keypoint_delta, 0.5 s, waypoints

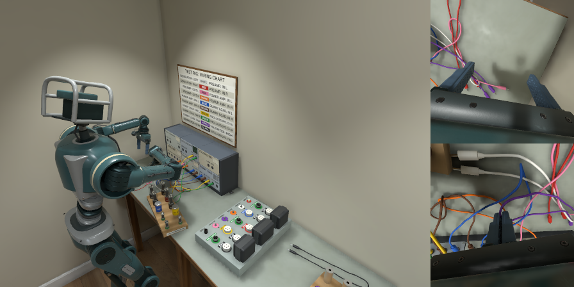R -328 905 1404, 20 94 29, -82 0 57, 3. L -515 821 1584, -15 98 -14, -70 0 72, 98. Base. Camera 1779, -1 44 90, 100 2 0

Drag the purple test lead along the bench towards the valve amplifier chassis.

R600462379490508468504508471 L500500500 B500500500
